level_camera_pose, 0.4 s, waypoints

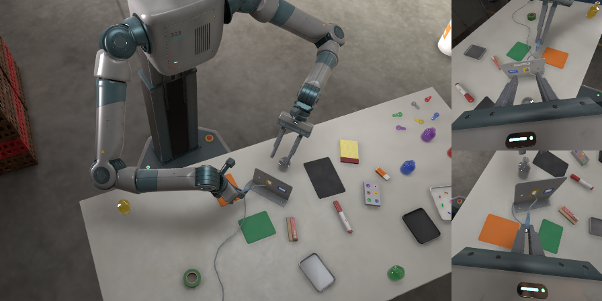R 110 1422 670, 48 85 20, 57 -13 -81, 10. L 262 1373 799, -34 72 -61, -87 1 49, 50. Base. Camera 2379, 3 86 52, 100 -4 0
R528856418548585520557487419010 L566843450466572439413501549050 B500500500

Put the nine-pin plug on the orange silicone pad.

R513855429554584496528477407000 L569832455466571439413500549050
